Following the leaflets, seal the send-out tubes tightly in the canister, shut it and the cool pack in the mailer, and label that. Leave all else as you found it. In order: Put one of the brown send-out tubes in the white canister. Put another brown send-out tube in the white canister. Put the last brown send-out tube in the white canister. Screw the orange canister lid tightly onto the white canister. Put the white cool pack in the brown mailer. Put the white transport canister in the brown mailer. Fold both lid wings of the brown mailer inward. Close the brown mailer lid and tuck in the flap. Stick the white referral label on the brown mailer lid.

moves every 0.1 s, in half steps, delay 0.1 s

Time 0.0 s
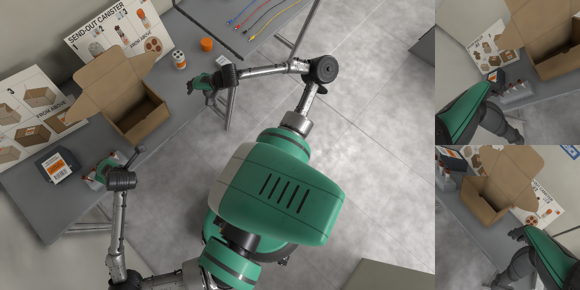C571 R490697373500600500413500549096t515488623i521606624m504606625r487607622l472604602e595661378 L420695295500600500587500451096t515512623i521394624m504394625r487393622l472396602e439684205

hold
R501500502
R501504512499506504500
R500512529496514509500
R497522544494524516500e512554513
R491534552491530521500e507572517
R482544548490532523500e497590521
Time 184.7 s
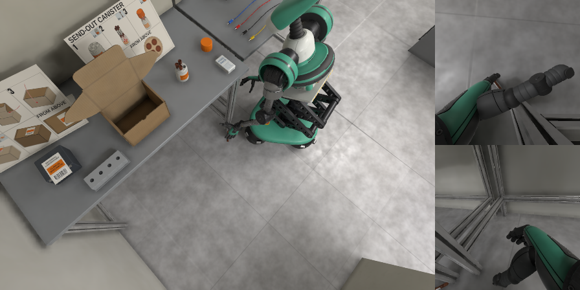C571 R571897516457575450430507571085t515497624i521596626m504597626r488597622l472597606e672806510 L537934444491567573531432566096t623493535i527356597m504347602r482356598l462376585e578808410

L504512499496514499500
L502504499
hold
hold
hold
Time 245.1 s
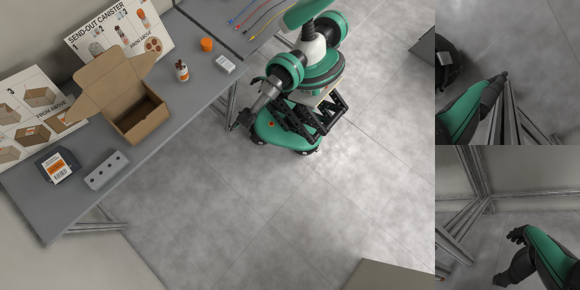C571 R591897517450575457441507580085t515497624i521596626m504597626r488597622l472597606e690806496 L532907446435545561470411534027t555396574i527359600m505349605r483355597l460377586e550788394

L521508492477528506500
L521508492476528504500
L520510490474528505500
L518510491474526505500
L518510489475526507500
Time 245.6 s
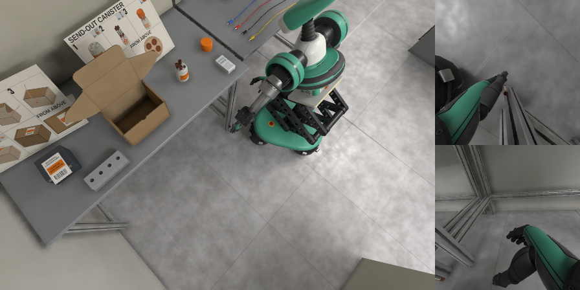C571 R591897517450575457441507580085t515497624i521596626m504597626r488597622l472597606e690806496 L538910444448556564485419557027t555396574i527359600m505349605r483355597l460377586e548789397

L518508491477526506500e528512488
L517508493478524504500e568520459
L515506486480522503500e585520448
L509506481479522506500e575518463
L510506483477524506500e551514482
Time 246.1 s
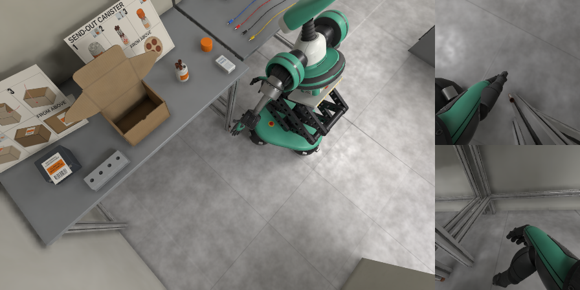C571 R591897516450575457441507580085t515497624i521596626m504597626r488597622l472597606e690806497 L542912441459566563502432573027t555396574i527359600m505349605r483355597l460377586e561792390

L513508486477526506500e528512497
L511508489477526506500i500500499e512510505
L511508489475526507500
L510508491474526505500i500500499
L510510491474528505500i500496495
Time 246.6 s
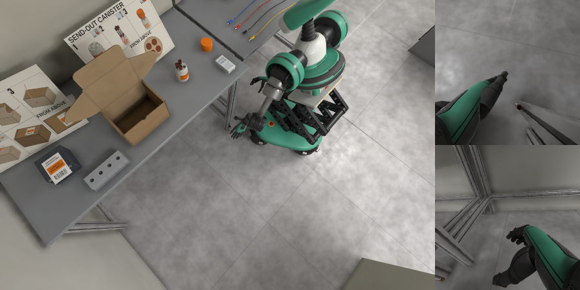C571 R591897517450575457441507580085t515497624i521596626m504597626r488597622l472597606e690806497 L545915438468577556523449583026t555396574i526361602m505349605r483355597l460377586e565795391

L505508495477528506500
L503508497477528506500
L501508496474526505500e510512514
L498508499474526505500e518514514
L496508501474526505500e522516513
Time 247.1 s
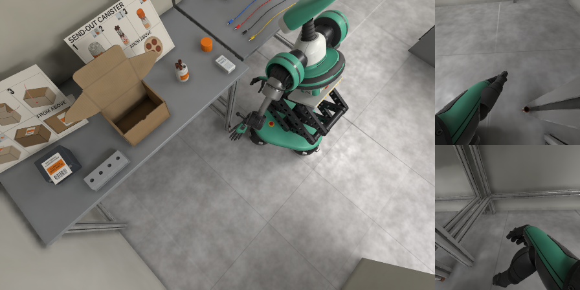C571 R591897517450575457441507580085t515497624i521596626m504597626r488597622l472597606e690806497 L547918436477587544545469584027t555396574i526360601m505349605r483355597l460377586e567798395

L495508505475528507500e523516515
L493508506475528507500e523518517
L491508506477526506500e522516519
L490508509476526504500e522516521
L490506509479522506500e518514520
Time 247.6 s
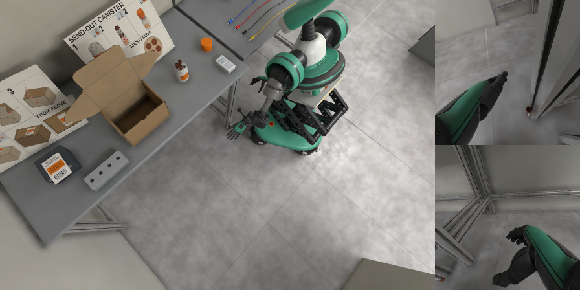C571 R591897517450575457441507580085t515497624i521596626m504597626r488597622l472597606e690806497 L545920437481594530565489575027t555396574i526360601m505349605r483355597l460377586e572802399

L493504506486514504500e512510513
hold
hold
hold
hold
Lm500499498
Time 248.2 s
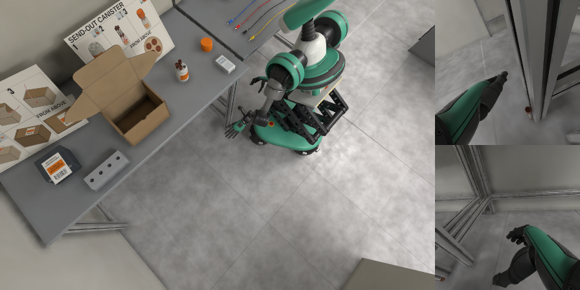C571 R591897517450575457441507580085t515497624i521596626m504597626r488597622l472597606e690806497 L544921437482596524571496570027t555396574i526360601m505349605r483355597l460377586e574803401

Lt507505503i499500500m500503503r500500501
Lt522527517i495510510m499535519r500513511l501504504
Lt518556535i492524518m499583509r503565522l505534518
Lt488582545i491529518m501594474r506598493l514571506
Lt442590533i494522512m503565448r507582457l517575474
L506500509r503539452l509547459
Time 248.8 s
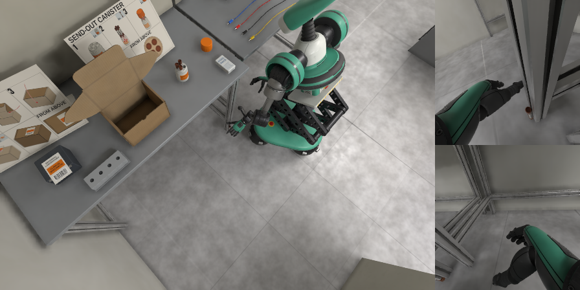C571 R591897516450575457441507580085t515497624i521596626m504597626r488597622l472597606e690806497 L543921436481596523570497571016t564448614i517389622m505446603r488441608l472433601e573803400

Lt465541501l507513471
Lt487514496
Lt495505498m500500499r500500495l502499495
Ll501499496
Lr500500498l501500498
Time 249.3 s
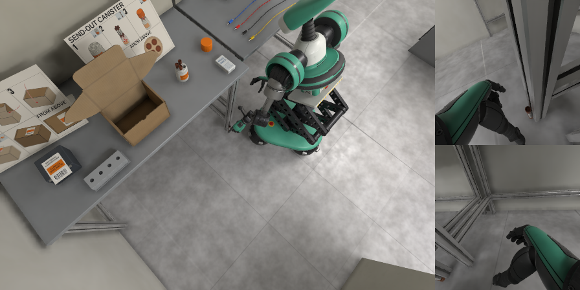C571 R591897517450575457441507580085t515497624i521596626m504597626r488597622l472597606e690806497 L544921437482595524571496570072t516512623i515394624m506457575r490460568l479461561e574803401

Lr500500499l500500499
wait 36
L497502503t500494502i500508502
L495508505t500488502i500514502
L492510508t500485501i500516501e514508513
L492510508i500512500e516510514
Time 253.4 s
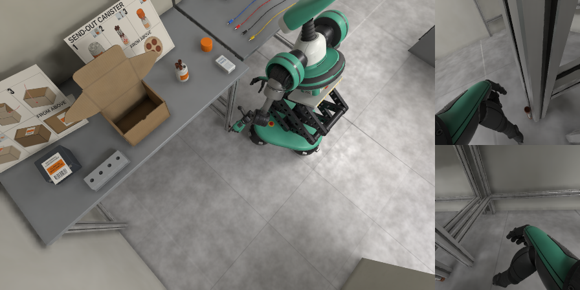C571 R591897517450575457441507580085t515497624i521596626m504597626r488597622l472597606e690806497 L543922438482595524571496570055t515503624i515408626m506457575r490460566l478461560e574804402

L492510508t500494500i500511500e514510515
L492512508i500512500e511510518
L492512510t500499498i500512500e512510520
L490512509t500492499i500511500e510510522
L492512508500498500500t500489500i500505500e510510522
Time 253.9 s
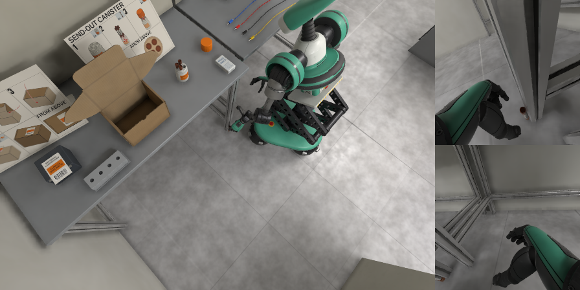C571 R591897517450575457441507580085t515497624i521596626m504597626r488597622l472597606e690806497 L541925441482596524571496570037t515493624i515426625m506457575r490460566l478461560e578806407

L491510506t500488500i500504500e510508520
L494510508t500489500e509508518
L491508506t500499500i500504500e507508519
L496510507t500489498i501514497m500500498r500499498l501499498e505506517
L495506505t500497500i499500500m500500499r500499500l501500500
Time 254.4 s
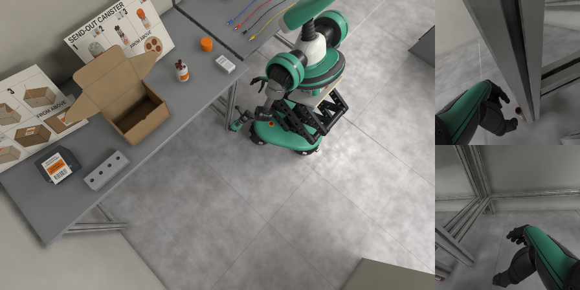C571 R591897517450575457441507580085t515497624i521596626m504597626r488597622l472597606e690806497 L539928442482596523571496571020t515480624i516434625m506457574r490460565l478461559e579808412

L495506505t500499500i500497500r500500501
L495504503498500501500t499501501i499492501m500500501
L499504502
hold
Lt500499500
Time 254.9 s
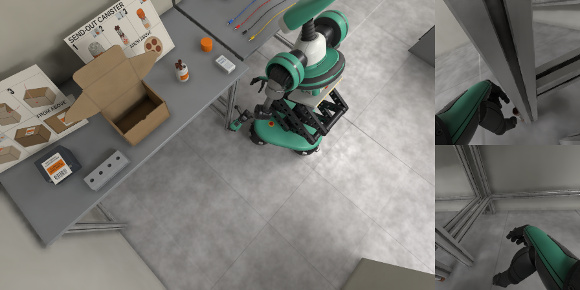C571 R591897517450575457441507580085t515497624i521596626m504597626r488597622l472597606e690806497 L538929443482596523571497571019t515477625i515430625m506457574r490460566l479461560e579809414

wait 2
L497508503
L495516505
L496520507
L497520505
L497518505
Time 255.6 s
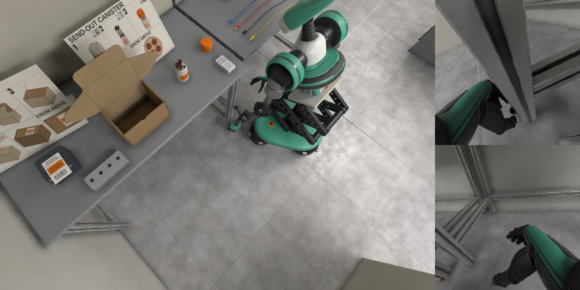C571 R591897517450575457441507580085t515497624i521596626m504597626r488597622l472597606e690806497 L537933444482596523571497571019t515477624i515430625m506457574r490460566l479461560e579810422

L497514505
L497508505
L499506502
hold
hold
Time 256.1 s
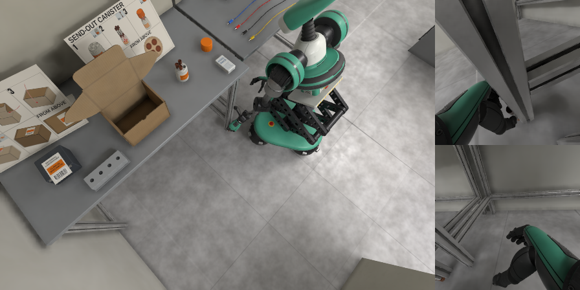C571 R591897517450575457441507580085t515497624i521596626m504597626r488597622l472597606e690806497 L537935445482596523571497571019t515477624i515430625m506457574r490460566l479461560e579810428

L500498500
hold
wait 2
Lt500494500i500505500
Lt500488500i500510500
Lt500497500i500504500
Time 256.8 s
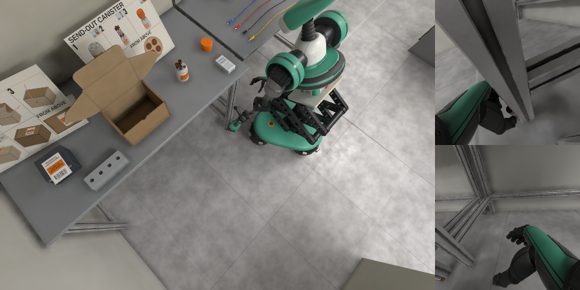C571 R591897517450575457441507580085t515497624i521596626m504597626r488597622l472597606e690806497 L537935445482596523571497571015t515474625i515432625m506457574r490460566l479461560e579810429

Lt501487496i502513496m500500498r500500498l500500498
Lt500497500i500504500m499500500r500499500l500499500
Lt501493498i501506498
Lt502481494i503518494m500500498r500499498l500500498
Lt504470486i506529486m501500497l500500497
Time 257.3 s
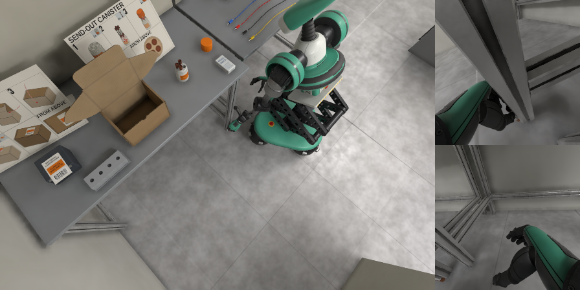C571 R591897517450575457441507580085t515497624i521596626m504597626r488597622l472597606e690806497 L537935445482596523571497571004t515467624i516439625m506457574r490459566l479460559e579810429

Lt504470486i506529486r500500497l501500497
Lt504469486i506530486m500500497r500500497l501499498
L500498500t503470486m500500497l501499498
L502496499t503471487m500500497r500500497l500500498
L503492497t503472488i505528487m500500497l500500498
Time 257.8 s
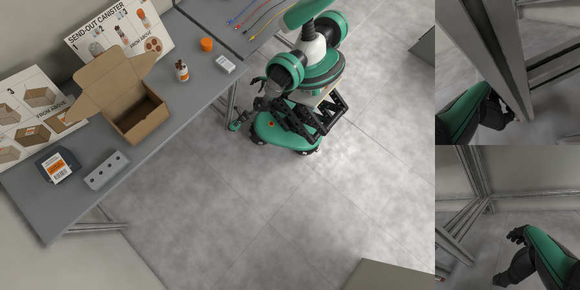C571 R591897517450575457441507580085t515497624i521596626m504597626r488597622l472597606e690806497 L537935445482596523571497571003t515466624i516439625m507456569r490459561l479460555e579810428

L505486495t503475489i505525488m500500497r500499497l500500498
L508478490t503477491i504524490m500500497l500499498
L513472486t503478492i503522491m500500497r500499497l500499498
L514466484t503479492m500499498
L516462483i504521491m500499498r500499498l500499499
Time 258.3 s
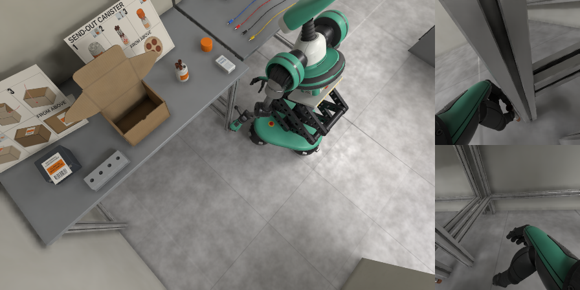C571 R591897517450575457441507580085t515497624i521596626m504597626r488597622l472597606e690806497 L539930443482596522571497571003t515466624i515440625m507456564r490458557l478459552e580809414

L516464483t503480493i504520492
L516468483
L509478489t503479492i504521491
L505490495
hold
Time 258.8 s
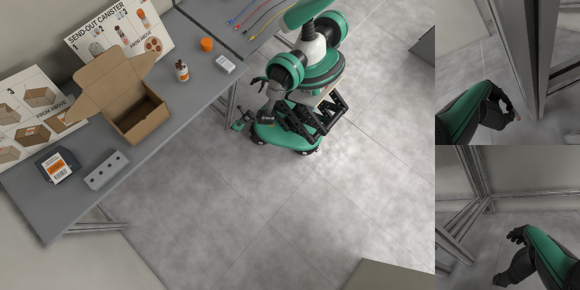C571 R591897517450575457441507580085t515497624i521596626m504597626r488597622l472597606e690806497 L543923440482596523571497571003t515466624i519440625m507455563r490457556l478458551e582806404

Lt504478491i500522490
Lt505477490i499523489
L502496499t507476490i496524488
L507488494t512474488i494528485e493492483
L511474489t515479493i500523490
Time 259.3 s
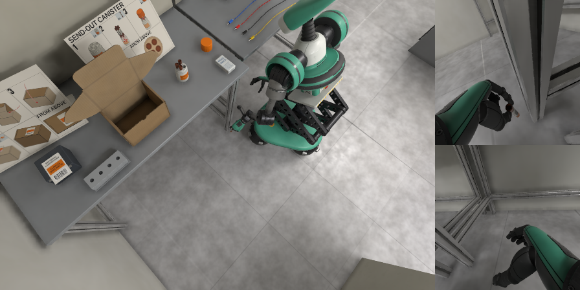C571 R591897517450575457441507580085t515497624i521596626m504597626r488597622l472597606e690806497 L543922439482596523571497571002t509465623i517440625m507455563r490457556l478458551e581805402

L513456480t512479493i503519493
L512438474t505478492
L504420468t499478492i504520492
L498408469
L490406472t497480492i504522491e471438429
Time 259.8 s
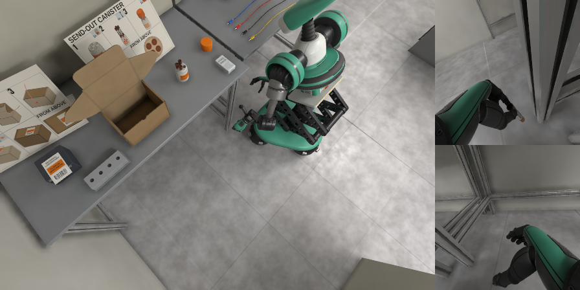C571 R591897516450575457441507580085t515497624i521596626m504597626r488597622l472597606e690806497 L545911434482596523571497571003t522465624i516439625m507455563r490457556l478458551e580798390

L487412476e466440443
L487430483t499481493i500521491
L491452490
L493476496t506482493i498522490
Li501520492
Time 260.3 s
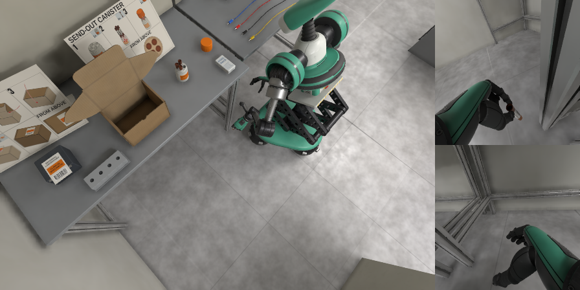C571 R591897517450575457441507580085t515497624i521596626m504597626r488597622l472597606e690806497 L543891429482596523571497571003t515466624i517439625m507455563r490457556l478458551e574785377

hold
Lt503478492i503521492
hold
Lt500478492i503522491 B499501500
B497505500
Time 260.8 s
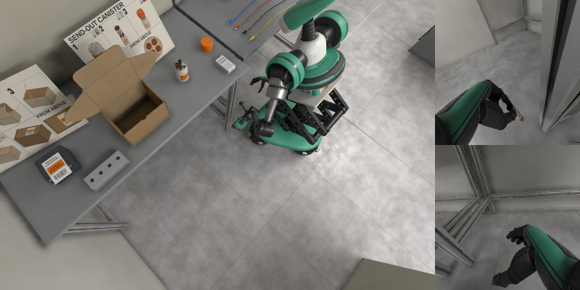C571 R591897517450575457441507580085t515497624i521596626m504597626r488597622l472597606e690806497 L543890429482596523571497571004t520466624i518439625m507455563r490457556l478458551e574785376

Lt500480492i503521491 B494510500
Li504520492 B491516500
Lt499481493i503519492 B488521500
B486527500
B483532500
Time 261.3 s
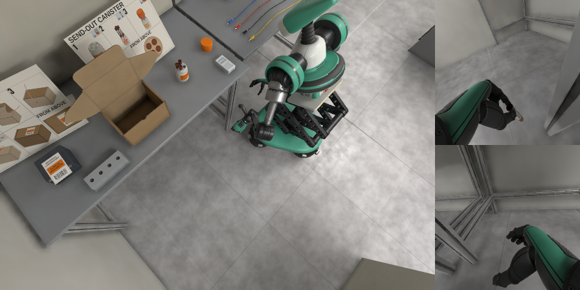C571 R589897509450575457441507580085t515497624i521596626m504597626r488597622l472597606e687806487 L541890421482596523571497571004t519466624i515439625m507455563r490457556l478458551e571785367

Lt499480493i504521492 B480536500
Lt499479492i504522491 B477540500
B475544500
B473548500
B471551501
